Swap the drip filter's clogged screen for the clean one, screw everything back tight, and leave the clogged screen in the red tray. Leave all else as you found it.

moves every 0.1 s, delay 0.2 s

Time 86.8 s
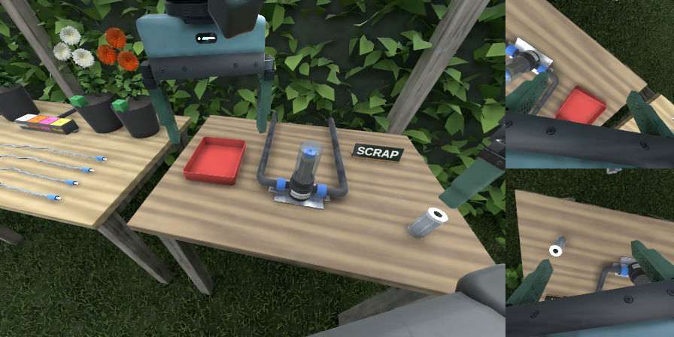C544 R581549289500600500402500480110e641514245 L490535307501600501402501480110e422495270

hold
B501500495
B502499483
B505499468
B507498453
B509498442
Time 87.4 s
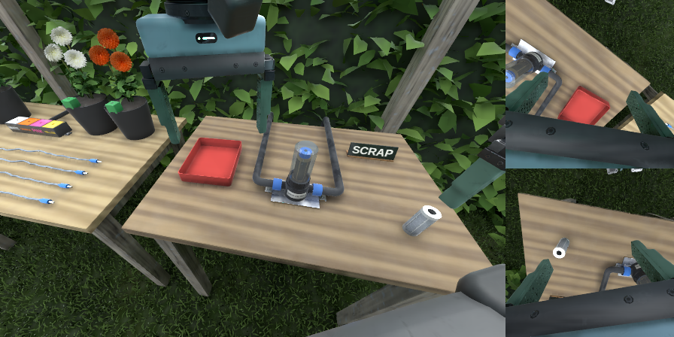C544 R581549289500600500402500480110e641514247 L490535307501600501402501480110e422495269

B510497434
B510497431
B510497433
B509497439
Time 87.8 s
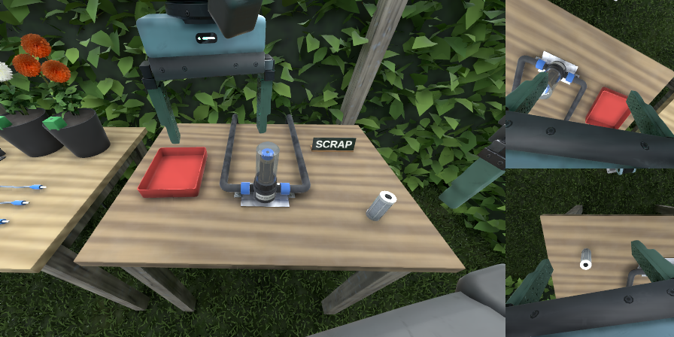C544 R581549289500600500402500480110e641514245 L490535307501600500402501480110e422495270

B508498447
B506499460
B503499475
hold
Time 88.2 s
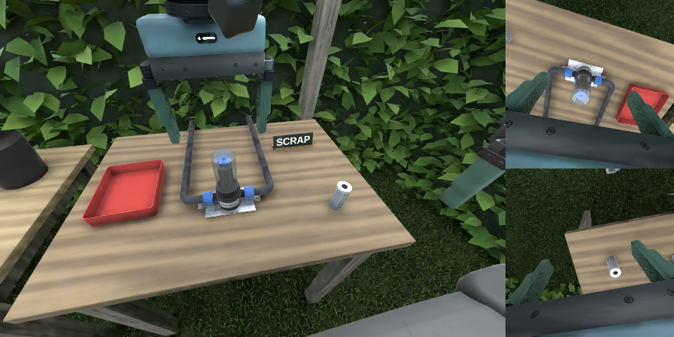C544 R581549289500600500402500480110e640514247 L489535307500600500402501480110e421495268

hold
hold
hold
hold
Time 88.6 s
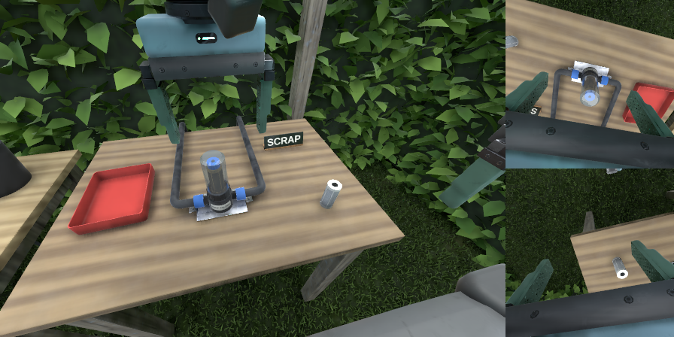C544 R581549289500600500402500480110e641514246 L489535307501600501402501480110e422495271

hold
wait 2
R501500501500502501500
R502501502500504502500
R503501503500506503500
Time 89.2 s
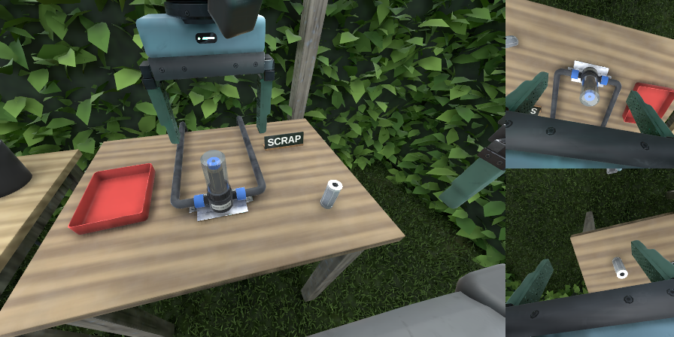C544 R581549289500600500402500480110e641514245 L489535307501600501402501480110e422495270

R504502504500508503500e503508498
R504503505500509504500e503508497
R504503505499510505500e504512498
R504503506499512505500
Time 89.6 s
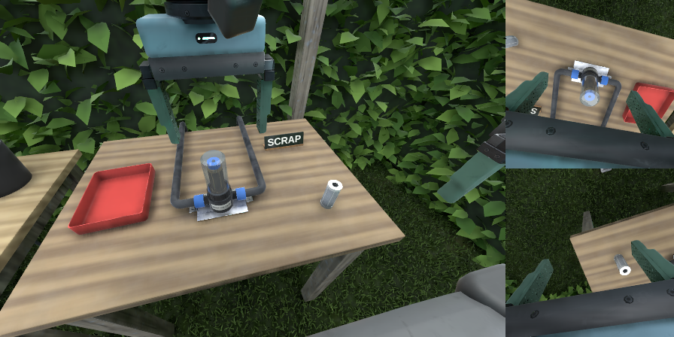C544 R582550291495600500401495491110e643519245 L490535307501600501402501480110e422495270

R504504508499513506500
R503505509498514506500e503520505
R501507510497514506500e502517505
R500507510497515507500e501519506
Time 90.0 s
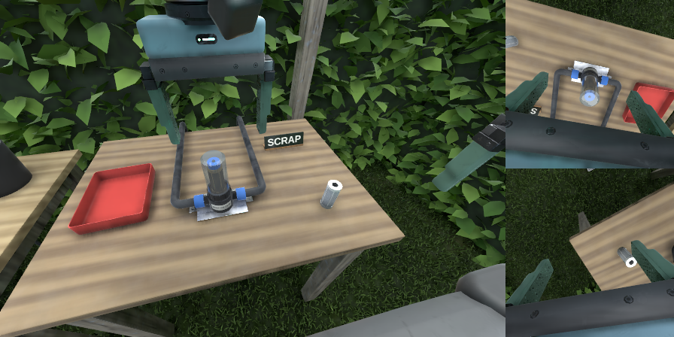C544 R584551293488599500401488507110e644526246 L489536307501600501402501480110e422495270

R498507512496515507500e501522509
R496507513496514506500e500521515
R494509514495514505500e497521516
R491508515494514505500e495519519
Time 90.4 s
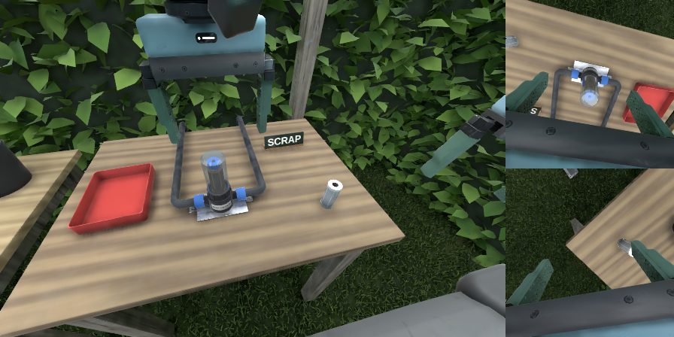C544 R584554298477597499407478529110e645534249 L490535307501600501402501480110e422495270

R488507515494513504500e493517521 Le499498499
R485506516494512503500e492513524
R484505516494512502500e488511527
R482503516494511500500e489507525
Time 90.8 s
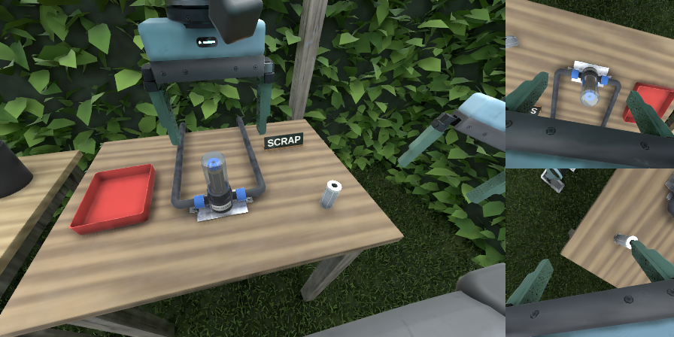C544 R579559306469595496418475552110e642544260 L489536307501600501402501480110e422496270

R481503516494510499500e486502527
R480502515495510497500e485500527
R480500514496510496500e484496526
R481498514497510495500e484491524
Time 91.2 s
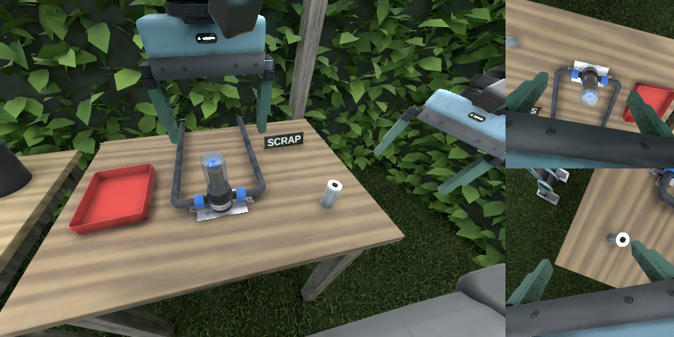C544 R573559312468594493427480566110e638546269 L490535307501600501402501480110e422495270

R481497513497510494500e483487523
R483496513498510493500e484487521
R484495512499510492500e484485519
R486495510500510492500e485484516
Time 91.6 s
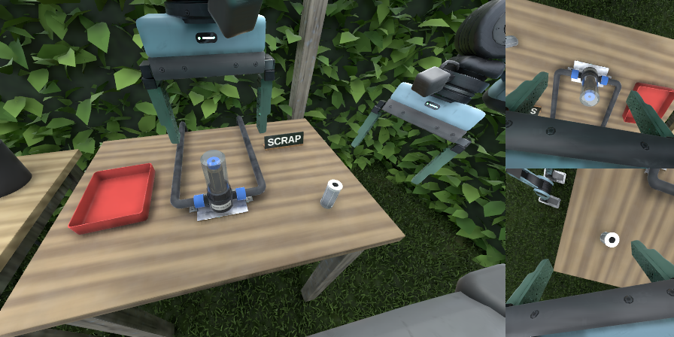C544 R564559318474596491437490577110e630543280 L489536307501600501402501480110e422495270

R488493510501509492500e485481514
R490495508501508492500e487484512
R491494508502508493500e488484509 Le501500500
R493494508503508494500e489484507
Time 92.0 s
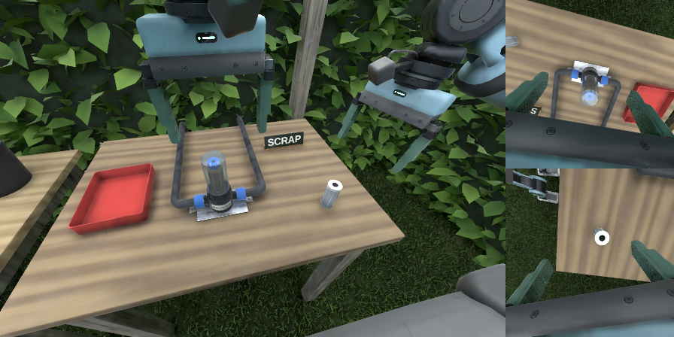C544 R558557323485599493449498586110e623535288 L490536307501600501402501480110e422495270

R495494506502507494500e491485505
R496494505502506495500e492487504
R497496504502505496500e493489503
R498497503502504497500
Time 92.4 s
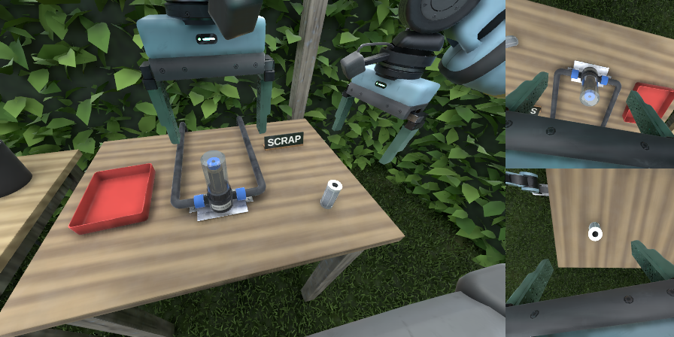C544 R555554326495600497459500591110e618528291 L490536307501600501402501480110e422495270

R498498502501502498500
R499499501501501499500
R500499501
hold
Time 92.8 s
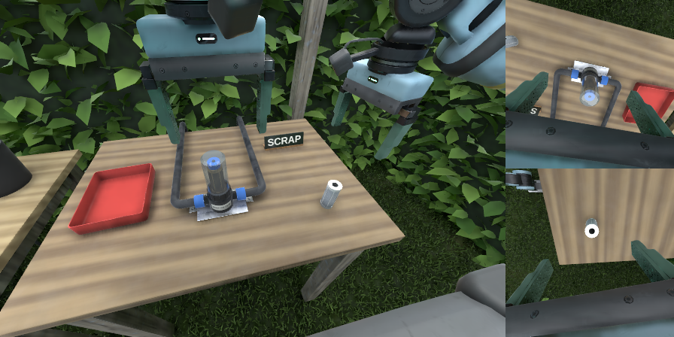C544 R554553328500600500465500594110e616525292 L490535307501600501402501480110e422495270

hold
R493500500499496499497e495493502 L491502499500522500493
R483500500499492499494e489488505 L480504498499544500485
R469499500500490500500e479487511 L465508496499551500500
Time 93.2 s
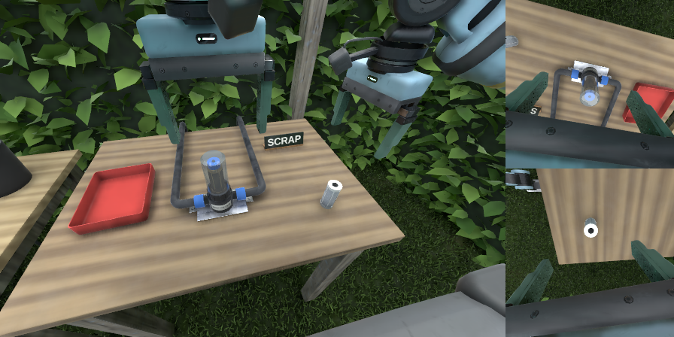C544 R554552328500600500465500594110e616525292 L490535307501600501402501480110e422495270

R460498500500490500500 L455510495500552500493
R454497501500490500500 L449511494500553500500
R451498501500490500495 L448511494500552500493
R451499501500491500500 L449512494500551500500e458525485
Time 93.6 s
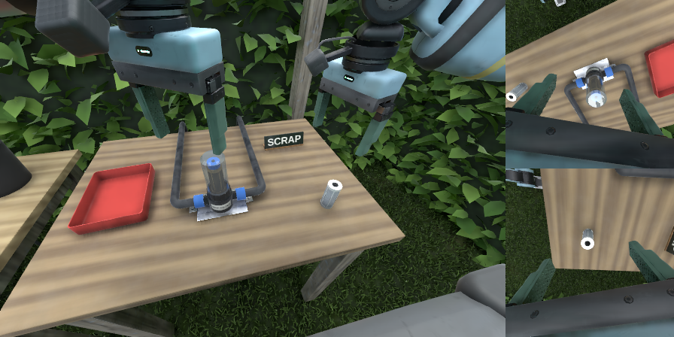C544 R542552328501600500453501588104e607520297 L476538305501600500413500550088e409503270

R453498501500491500497 L450511493500550500493e462522482
R455498500500491501500 L451510493499549501500e466521481
R455498500500491501497 L452511494499549501492e469522480
R456498501500492500500 L454511495500547500500e470521477
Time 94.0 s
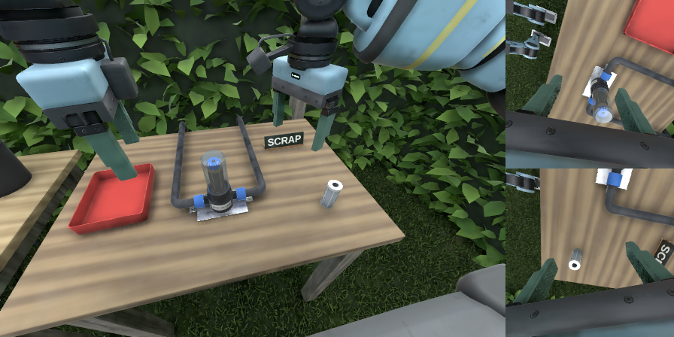C544 R521551329501600499441501580096e589517305 L453543303501600501473500596074e390514264

R457498501500492500500 L454510495500546500500
R457498501500491500500 L455509494500546500493
R458500501500491500500 L456510495500546500500
R460501501501492501495e462496497 L459509495500546500493
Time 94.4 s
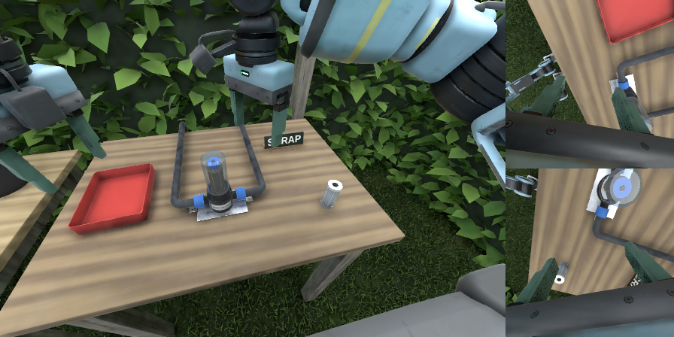C544 R499550330501600499429501571093e566515308 L430548300500600500551499586060e375526253

R466508500501491501500 L469507496499547500500e488509483
R474515500500491500497 L479504497500546501500e492505488
R485518500500491500500 L490502499500529500500
R494517501500491500500 L497501500500510500500
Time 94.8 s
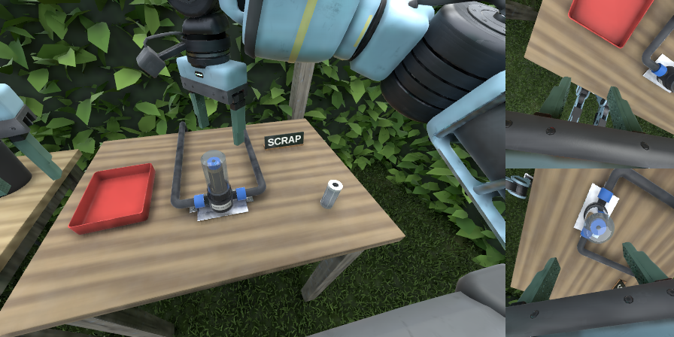C544 R484551330501600500421501562088e555515307 L415552299501600500591499541052e370530246

R498511500500494501500
hold
hold
hold
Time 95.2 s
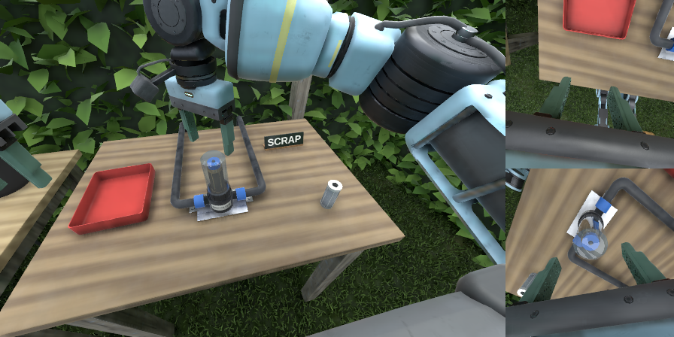C544 R479558330501600499415501552085e551518308 L412553298500600500599500516052e368532244

R500506501500514500497
R500513501501528500494
R500522501501533500500
R500528500500532500496
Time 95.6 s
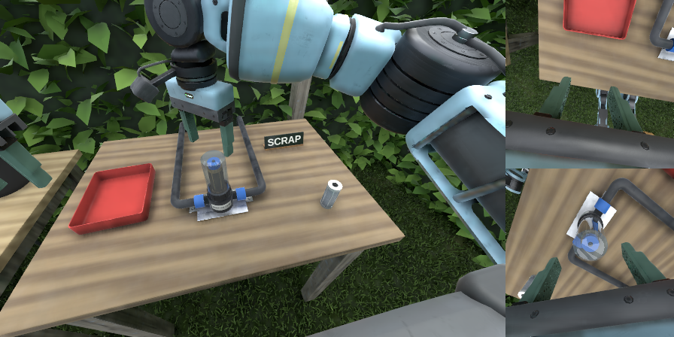C544 R479559330500600500419500559082e551519308 L412552299500600500599500517052e368532244

R500532499500532500500e505511503
R500531500500532501497e504509503
R500525500500532501500
R500518500500530500460
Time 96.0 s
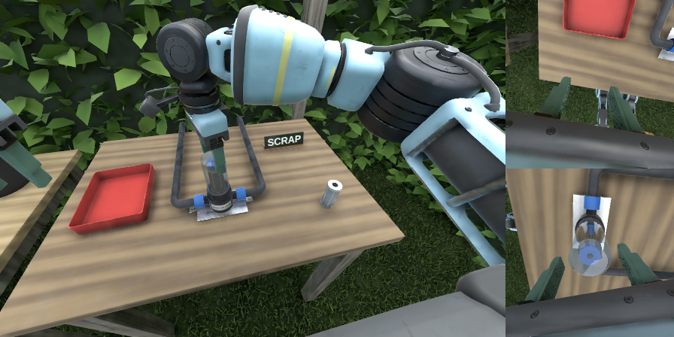C544 R479570330501600500457500590075e552523310 L412552298500600500599500517052e368532244

R500509500500519500460
R500503500500507500460
R500503500500501500490
R500503500500497500490
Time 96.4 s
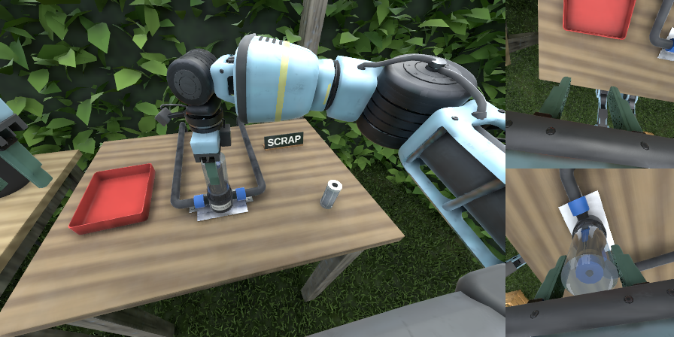C544 R479578331500600500496500600058e553526310 L412553299500600500599500517052e368532244

R500502500500478500490
R500502500500456500500e500503501
R500502500500445500500
R500502499500443500500
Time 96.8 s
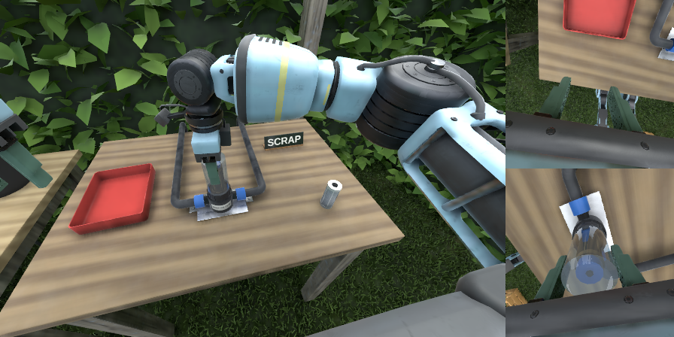C544 R479578331500600500484500599058e553527311 L412553299500600500599500517052e368532244

R500502499500443500500e501505501
R500502499500443500500
R500502499500443500500
R500502499500443500500e499504501
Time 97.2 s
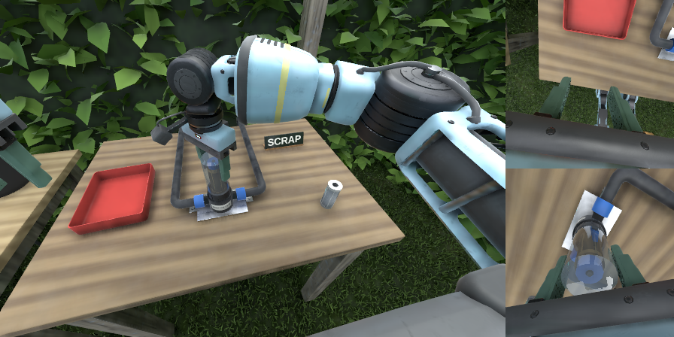C544 R479578331500600500417500555058e553528311 L412552298500600500599500517052e368532244

R500502499500443499500
R500502499500443499500
R501502499500444499500e501502500
R501502499500444499500
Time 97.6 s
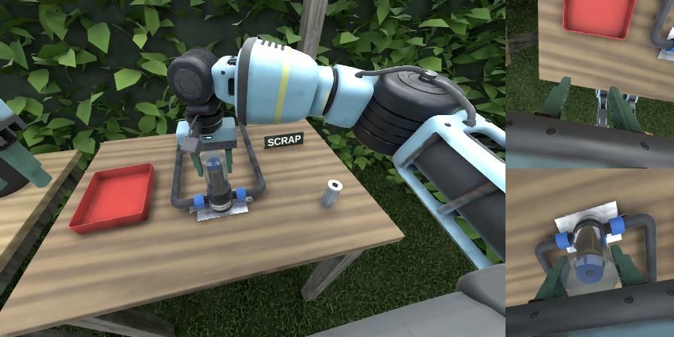C544 R479578331500600500403500475058e553530311 L412552299500600500599500517052e368532244

R501502499500443499500
R501502499500443499500
R501502499500444499500e500500500
R501502500500444499500
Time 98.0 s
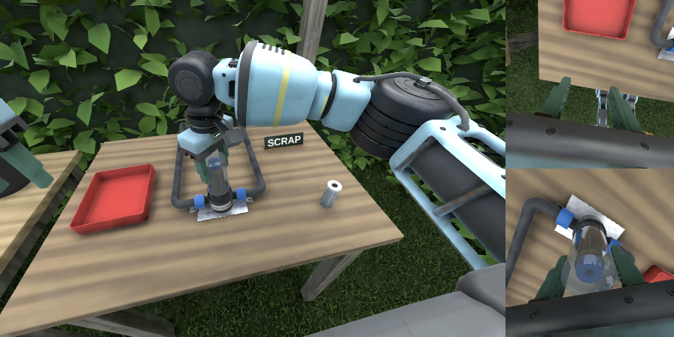C544 R479579331499600500454500411058e553532311 L412553299500600500599500517052e368532244

R501502500500444499500
R501502500500443499500
R501502500501443499500e501501500 L500500501
R501502500501444499500
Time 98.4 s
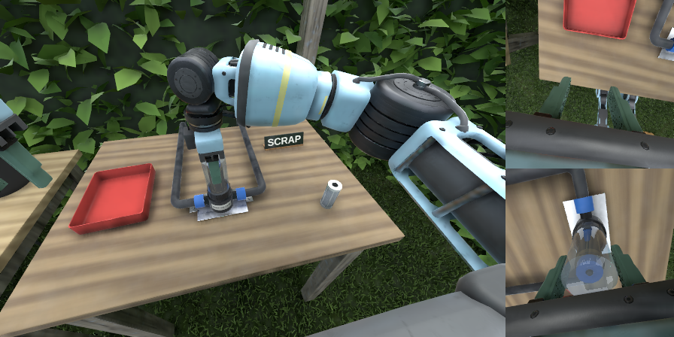C544 R479578331499600499534500406058e553533311 L412553299500600500599500517052e368532244

R501502500501444499500
R501502501501443499500
R501502501501443500500e501499500
R500502501501444500500
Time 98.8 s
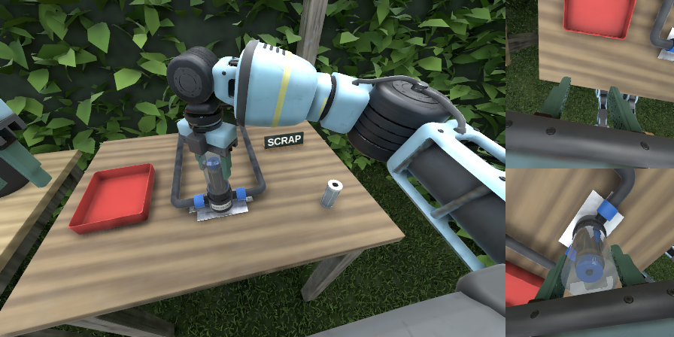C544 R479578330500600499593500463058e553534311 L412552299500600500599500517052e368532244

R500502501501444500500
R500502501501444500500
R500502501501443500500
R500502500501447500500e502499500
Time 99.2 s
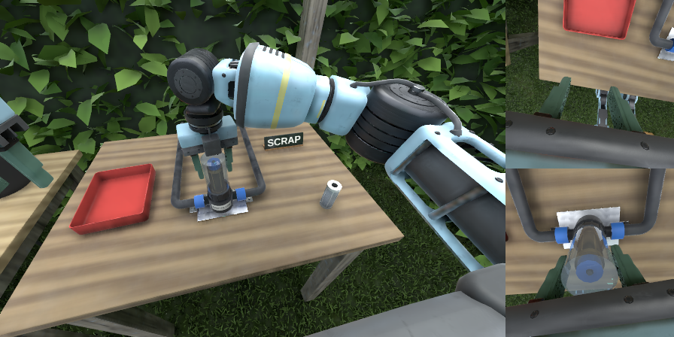C544 R479578331500600499590500544058e552535312 L412553299500600500599500517052e368532245

R500502500501467500500
R500502500501487500500
hold
hold
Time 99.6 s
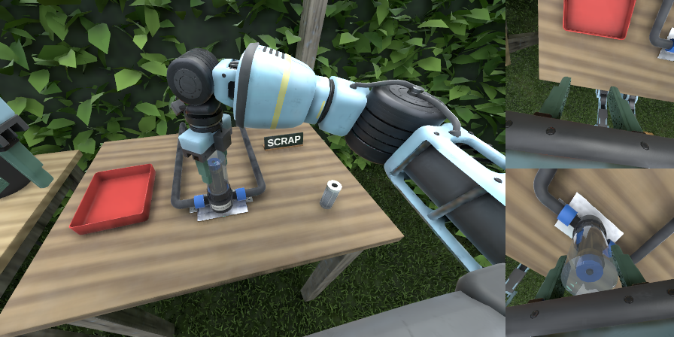C544 R479578331500600499541500591058e552535312 L412553299500600500599500517052e368532244

R499502500501499500514
hold
hold
hold
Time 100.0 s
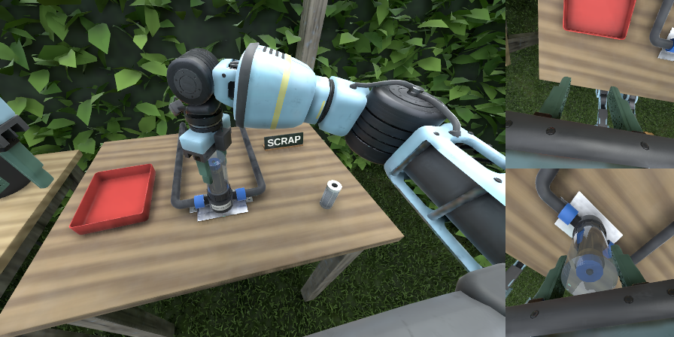C544 R479578331500600499540500592060e552535312 L412553299500600500599500517052e368532244

R501499501500504500500
R501500500500523500500
R500500500500544500500
R500500500500553500500e501498500
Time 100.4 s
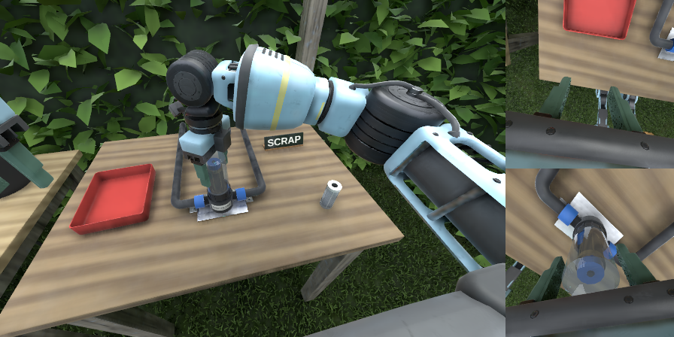C544 R479579331500600500541500591072e552535312 L412553299500600500599500517052e368532244

R500500500500555501500
R500500500500555500500
R499499500500555500500e501496499
R500500500500555500500
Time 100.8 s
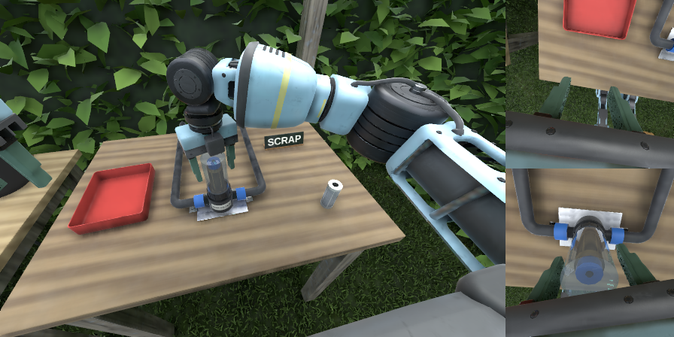C544 R479578330500600500592500540072e553534311 L412552298500600500599500517052e368532244

R500500500501555500500
R500501500500555500500
R500500500500555500500e499498500
R500500500500555500500
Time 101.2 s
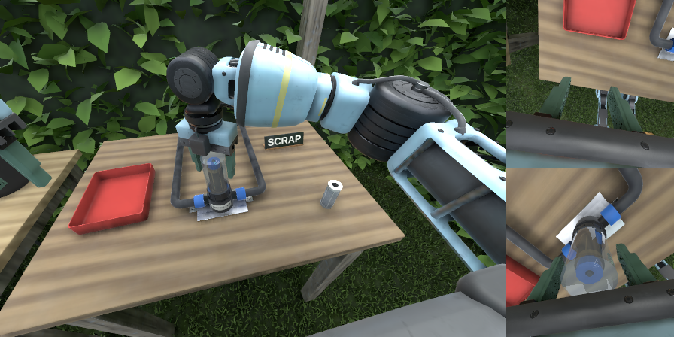C544 R479578331500600500591500459072e553533311 L412552299500600500599500517052e368532244

R500500500500555500500e502494499
R500499500500555500500
R500500500500555500500
R500502500500555500500
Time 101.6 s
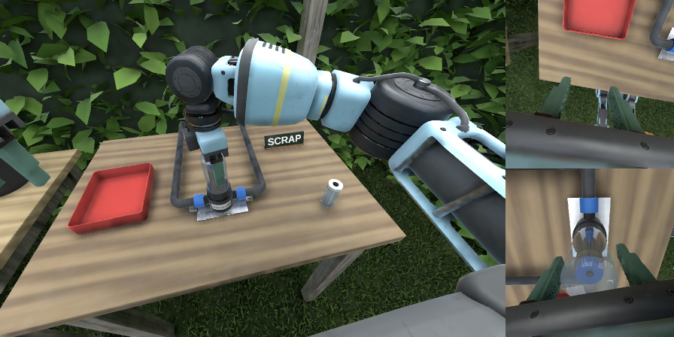C544 R479578330500600500531500405072e553532311 L412552298500600500599500517052e369531244

R500500500501555500500e502496499
R500499500500555500500
R500500500500555501500
R500502500500555500500e500498500
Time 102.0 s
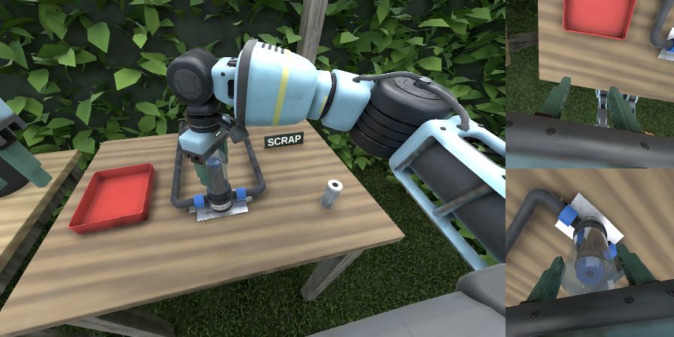C544 R479579331500600500441501419072e553532311 L412553299500600500599500517052e368532244

R500499500500555500500
R500499500500555500500e501493499
R500500500500555500500
R500500500501555500500
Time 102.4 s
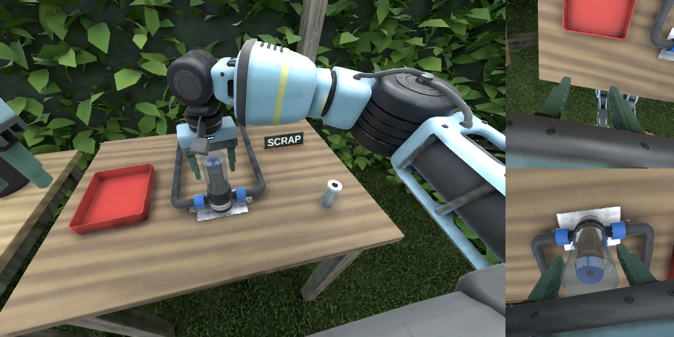C544 R479578331500600500402500479072e553530311 L412553299500600500599500517052e368532244

R500500499500555500500
R500500500500554500500e501495499
R500500500500555500500
R500500500501555500500
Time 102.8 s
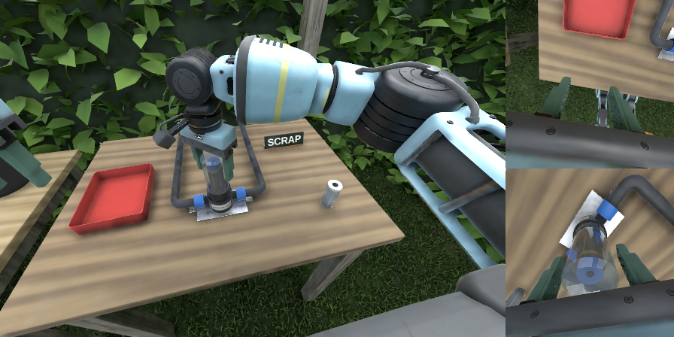C544 R479578330500600500419500559072e553528311 L412552299500600500599500517052e368532244

R500501500501551500500e501495500
R500500500500532501500
hold
R500501500500501500500
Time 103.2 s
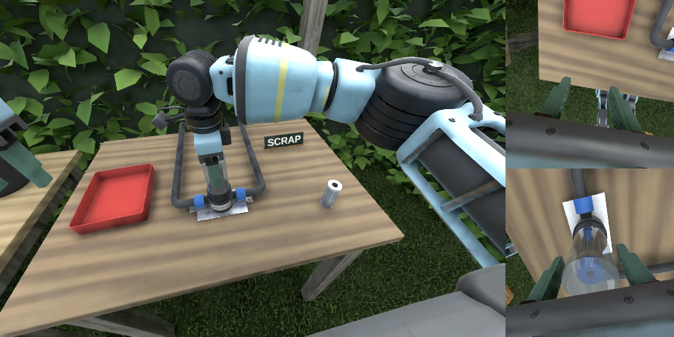C544 R479579331500600500493500600072e553526310 L412553299500600500599500517052e368532244

R500500500500500500460
R500499500500500500460
R500500500500500500460
R500500500500499500490
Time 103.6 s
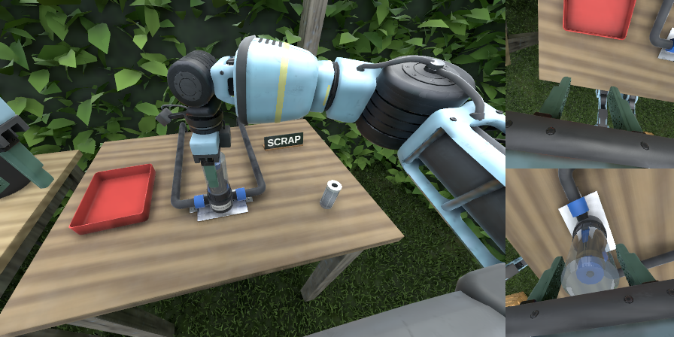C544 R479579331500600500497500600058e553527311 L412553299500600500599500517052e368532244

R500500500500496500490
R500500500500477500490
R500499500500456500500
R500499500500447500500e500501501
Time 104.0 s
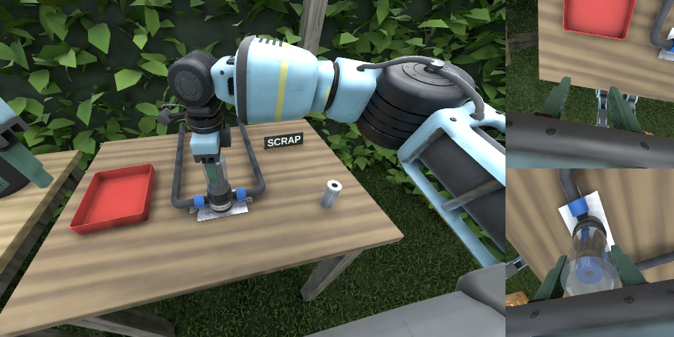C544 R479579331500600500495500600058e553527311 L412553299500600500599500517052e368532244

R500499500500445500500
R500499500500445499500
R500499499500445499500
R500499499500445500500e500501500
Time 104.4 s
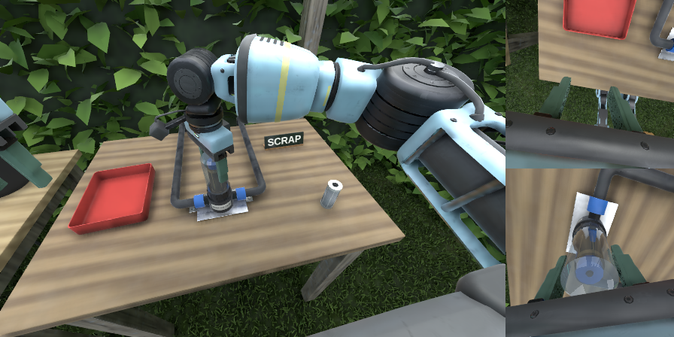C544 R479578331500600500429500570058e553528311 L412552299500600500599500517052e368532244

R500499499500444499500
R500499499500445499500
R500499499500445499500
R501499499500445499500e501501500
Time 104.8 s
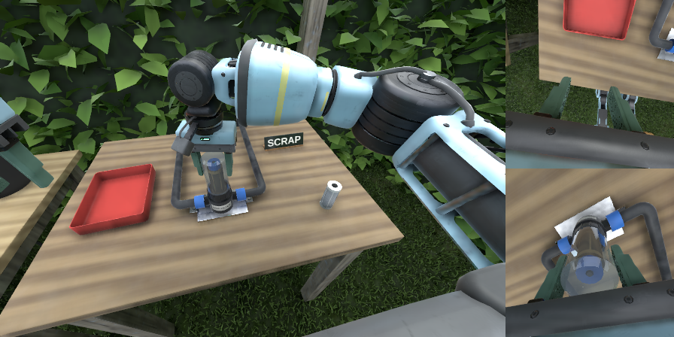C544 R479579331500600500400500494058e553530311 L412553299500600500599500517052e368532244

R501499499500445499500
R501499500500444499500
R501499500500444499500e499502500
R501499500500445499500
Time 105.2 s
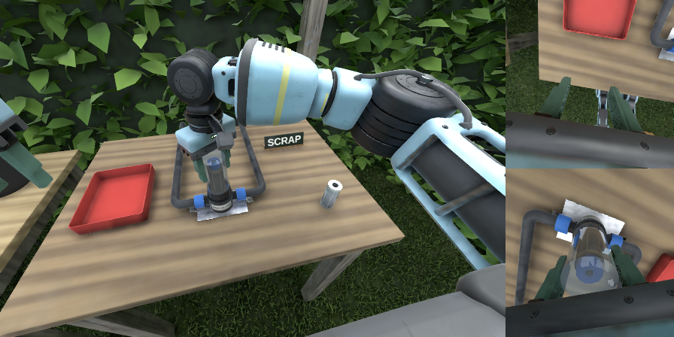C544 R479578331500600500437500422058e553531311 L412553299500600500599500517052e368532244

R501499500500445499500e499501500
R501499500500445499500
R501499500500445500500e500500500
R501499500500445500500
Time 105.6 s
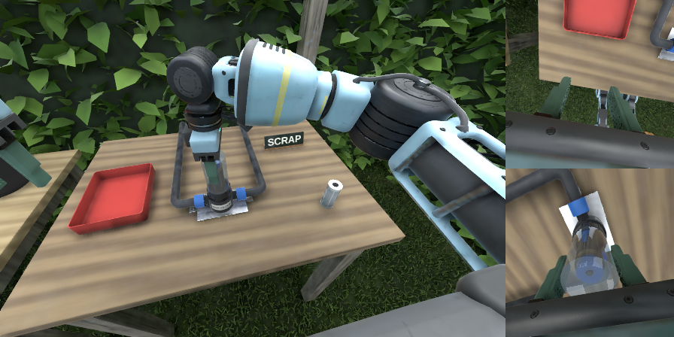C544 R479577330500600500516500401058e553532311 L412552298500600500599500517052e369531244

R501499500500445500500
R500499500500445500500e499500500
R500499500500445500500
R500499500500445500500
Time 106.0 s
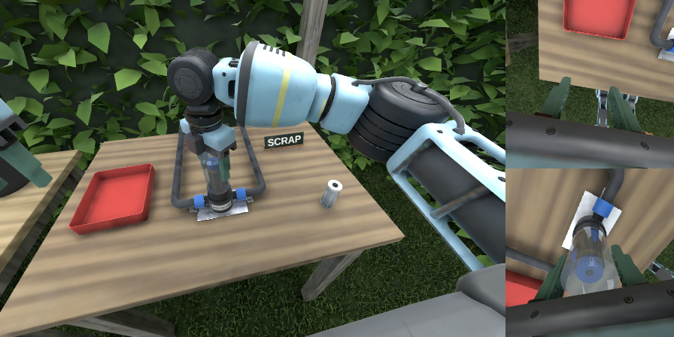C544 R479578331500600499584500446058e553534311 L412553299500600500599500517052e368532244

R500499500500445500500
R500499500500445500500e500499500
R500499500500445500500
R500499500500445500500
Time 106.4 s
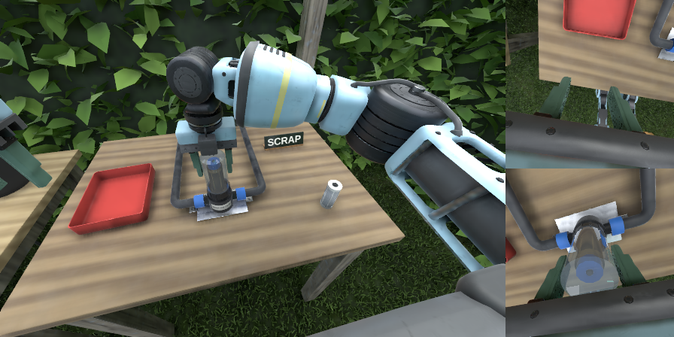C544 R479578330500600500597500526058e552535311 L412552299500600500599500517052e368532244

R500499500500449500500e500500500
R500499500500468500500
hold
R500499500500498500500
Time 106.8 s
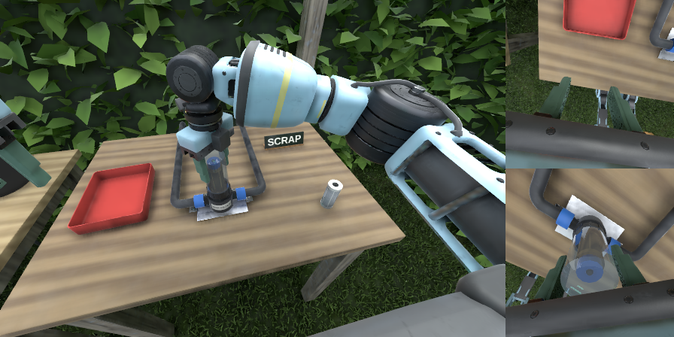C544 R479577330500600500548500588058e552534311 L412552298500600500599500517052e368531244

hold
hold
R500499500500500500514
hold
